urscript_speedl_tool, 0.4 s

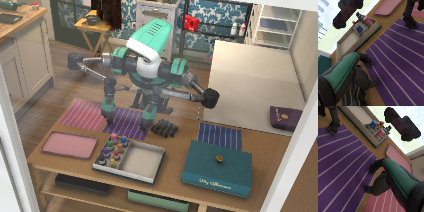R -208 1177 1454, 1 100 4, -4 4 -100, 49, tips 15 15 124, 23 79 125, 6 80 125, -10 40 66, -21 39 60. L 2 1176 1407, 1 100 5, 38 -5 92, 48, tips 15 -16 124, 24 -78 125, 6 -79 125, -10 -40 66, -21 -39 59. Base. Camera 1993, 4 59 81, 100 -7 0

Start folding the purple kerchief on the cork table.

speedl(in_tool([0.001, -0.016, 0.001, 0.00, 0.00, 0.00]), a=5) # right
rq_move(192) # right
set_thumb([0.000, 0.016, 0.000]) # right
set_index([0.000, -0.025, 0.000]) # right
set_middle([0.000, -0.017, 0.001]) # right
set_ring([0.000, 0.000, 0.000]) # right
set_little([0.000, 0.000, 0.000]) # right
speedl(in_tool([0.002, 0.015, 0.002, 0.00, 0.00, 0.00]), a=5) # left
rq_move(186) # left
set_thumb([0.000, -0.015, -0.002]) # left
set_index([-0.002, 0.014, -0.002]) # left
set_middle([0.000, 0.012, -0.002]) # left
set_ring([0.000, 0.000, 0.000]) # left
set_little([0.000, 0.000, 0.000]) # left
set_base([0.000, 0.000, 0.000])
